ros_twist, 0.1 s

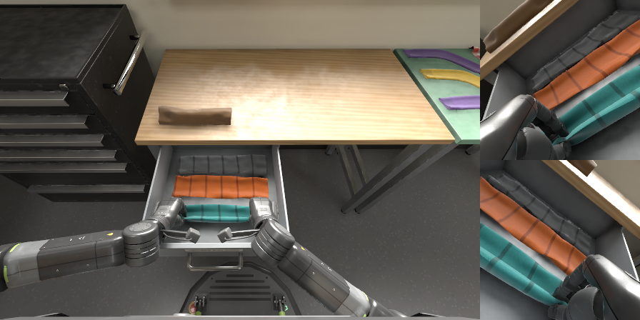R 320 -43 667, 5 5 -100, 100 0 5, 0, tips 14 36 126, 20 50 125, 4 51 127, -13 47 122, -27 49 109. L 319 183 668, 5 -5 -100, -100 0 -5, 0, tips 16 -40 124, 21 -55 126, 4 -54 125, -13 -49 122, -27 -51 109. Base. Head 0 52. Camera 104 1 1323, 55 0 -83, 0 -100 0

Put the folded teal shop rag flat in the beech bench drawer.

right_twist: {linear: {x: 0.018, y: -0.001, z: 0.000}, angular: {x: -0.01, y: -0.10, z: 0.00}}
right_gripper: {position: 0.000}
right_thumb: {thumb_x: 0.000, thumb_y: 0.000, thumb_z: 0.000}
right_index: {index_x: 0.000, index_y: 0.000, index_z: 0.000}
right_middle: {middle_x: 0.000, middle_y: 0.000, middle_z: 0.000}
right_ring: {ring_x: 0.000, ring_y: 0.000, ring_z: 0.000}
right_little: {little_x: 0.000, little_y: 0.000, little_z: 0.000}
left_twist: {linear: {x: 0.018, y: 0.010, z: -0.006}, angular: {x: 0.04, y: -0.09, z: 0.00}}
left_gripper: {position: 0.000}
left_thumb: {thumb_x: 0.000, thumb_y: 0.000, thumb_z: 0.000}
left_index: {index_x: 0.000, index_y: 0.000, index_z: 0.000}
left_middle: {middle_x: 0.000, middle_y: 0.000, middle_z: 0.000}
left_ring: {ring_x: 0.000, ring_y: 0.000, ring_z: 0.000}
left_little: {little_x: 0.000, little_y: 0.000, little_z: 0.000}
cmd_vel: {linear: {x: 0.000, y: 0.000}, angular: {z: 0.00}}
head: {pan: 0.00, tilt: 0.00}
